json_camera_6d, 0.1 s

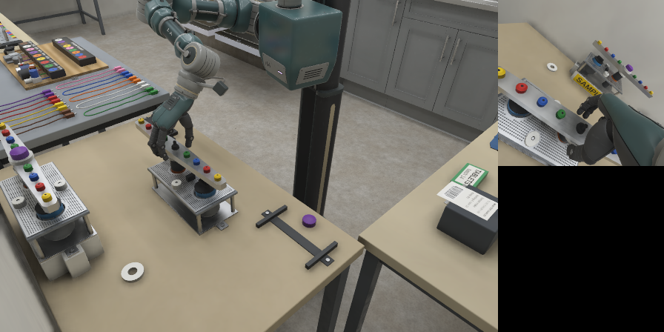R -184 -44 924, 0 79 62, -75 40 -52, 57, tips 15 11 125, 24 82 126, 7 83 125, -10 41 61, -22 40 56. Base. Camera 1458, -1 -80 -60
{"arm": {"position": [-0.184, -0.044, 0.924], "rotation": [0.659, 0.466, -0.590, -0.752, 0.404, -0.521], "gripper": 0.057, "thumb": [0.015, 0.011, 0.125], "index": [0.024, 0.082, 0.126], "middle": [0.007, 0.083, 0.125], "ring": [-0.010, 0.041, 0.061], "little": [-0.022, 0.040, 0.056]}, "base": [0.000, 0.000, 0.000]}

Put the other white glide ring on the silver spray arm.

{"arm": {"position": [-0.184, -0.044, 0.924], "rotation": [0.659, 0.467, -0.590, -0.752, 0.404, -0.521], "gripper": 0.057, "thumb": [0.015, 0.010, 0.125], "index": [0.024, 0.083, 0.126], "middle": [0.007, 0.083, 0.125], "ring": [-0.010, 0.041, 0.063], "little": [-0.021, 0.039, 0.059]}, "base": [0.000, 0.000, 0.000]}
